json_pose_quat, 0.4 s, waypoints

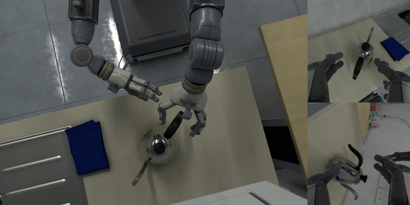R 660 -152 176, 62 69 -38, 12 40 91, 74, tips 0 -46 145, 12 45 147, -12 45 147. L 770 -92 264, 57 -32 -76, -50 -86 -1, 74, tips 0 46 145, 12 -45 147, -12 -45 147. Camera 764 -163 1011, -10 2 -99, 24 97 0
{"right": {"position": [0.660, -0.152, 0.176], "rotation": [0.246, 0.227, 0.798, 0.501], "gripper": 0.074, "thumb": [0.000, -0.046, 0.145], "index": [0.012, 0.045, 0.147], "middle": [-0.012, 0.045, 0.147]}, "left": {"position": [0.770, -0.092, 0.264], "rotation": [0.087, 0.904, -0.246, 0.338], "gripper": 0.074, "thumb": [0.000, 0.046, 0.145], "index": [0.012, -0.045, 0.147], "middle": [-0.012, -0.045, 0.147]}}

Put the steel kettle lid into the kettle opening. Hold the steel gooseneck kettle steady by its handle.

{"right": {"position": [0.656, -0.152, 0.176], "rotation": [0.245, 0.226, 0.799, 0.501], "thumb": [0.000, -0.046, 0.146], "index": [0.012, 0.045, 0.146]}, "left": {"position": [0.762, -0.076, 0.266], "rotation": [0.087, 0.905, -0.246, 0.337]}}
